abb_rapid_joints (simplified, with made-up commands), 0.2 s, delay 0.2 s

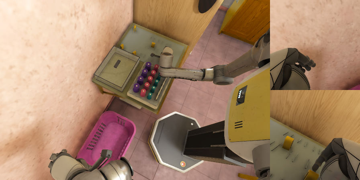R joints -5 11 -13 95 -37 -96 112, 435 -428 45, 15 -19 -97, -14 -98 17, 15, tips 15 29 134, 17 72 136, 7 47 80, -11 44 71. L joints 24 50 -11 129 41 -98 41, 579 345 380, 0 0 -100, -100 0 0, 104, tips 9 10 133, 25 -112 135, 6 -113 135, -11 -113 131. Torso joints 910. Base. Camera 426 245 950, 10 -36 -93, -93 -35 3
T_ROB_R: MoveAbsJ [-4.7,11.2,-13.4,94.7,-37.3,-95.6,111.7], v10, fine, tool0;
T_ROB_R: g_MoveTo 14.6;
T_ROB_R: Set_thumb [15.0,28.7,134.0];
T_ROB_R: Set_index [16.8,72.1,135.7];
T_ROB_R: Set_middle [7.1,46.9,79.8];
T_ROB_R: Set_ring [-10.6,43.8,70.8];
T_ROB_L: MoveAbsJ [23.6,49.5,-10.6,129.5,40.7,-98.0,41.4], v10, fine, tool0;
T_ROB_L: g_MoveTo 103.7;
T_ROB_L: Set_thumb [8.8,9.9,133.1];
T_ROB_L: Set_index [24.9,-112.5,134.8];
T_ROB_L: Set_middle [6.5,-112.6,135.3];
T_ROB_L: Set_ring [-11.4,-113.2,131.3];
Set_torso [909.7];
Set_base [0.0,0.0,0.0];

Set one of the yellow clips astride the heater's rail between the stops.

T_ROB_R: MoveAbsJ [-4.6,11.1,-13.5,94.2,-37.3,-95.3,112.0], v10, fine, tool0;
T_ROB_R: g_MoveTo 4.4;
T_ROB_R: Set_thumb [15.5,34.7,134.9];
T_ROB_R: Set_index [16.8,62.2,135.8];
T_ROB_R: Set_middle [7.1,47.0,79.9];
T_ROB_R: Set_ring [-10.6,43.8,70.9];
Set_base [0.1,0.1,0.0];
